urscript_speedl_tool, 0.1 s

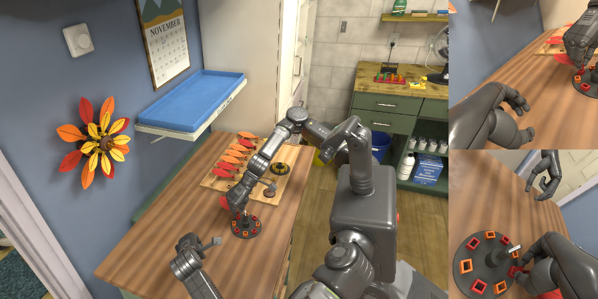R -1 878 806, -8 99 9, -79 -1 -62, 1, tips 15 35 124, 16 57 125, 7 45 62, -10 42 56, -22 41 51. L -138 857 620, 23 93 30, 45 17 -88, 26, tips 15 -26 124, 24 -68 126, 6 -67 125, -10 -40 66, -21 -39 60. Base. Camera 920, -4 57 82, 100 6 0

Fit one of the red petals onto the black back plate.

speedl(in_tool([0.004, 0.000, 0.017, 0.00, 0.00, 0.00]), a=5) # right
rq_move(254) # right
set_thumb([0.000, 0.000, 0.000]) # right
set_index([0.000, 0.000, 0.000]) # right
set_middle([0.000, 0.000, 0.000]) # right
set_ring([0.000, 0.000, 0.000]) # right
set_little([0.000, 0.000, 0.000]) # right
speedl(in_tool([0.000, 0.000, 0.000, 0.00, 0.00, 0.00]), a=5) # left
rq_move(185) # left
set_thumb([0.000, 0.000, 0.000]) # left
set_index([0.000, 0.000, 0.000]) # left
set_middle([0.000, 0.000, 0.000]) # left
set_ring([0.000, 0.000, 0.000]) # left
set_little([0.000, 0.000, 0.000]) # left
set_base([0.000, 0.000, 0.00])
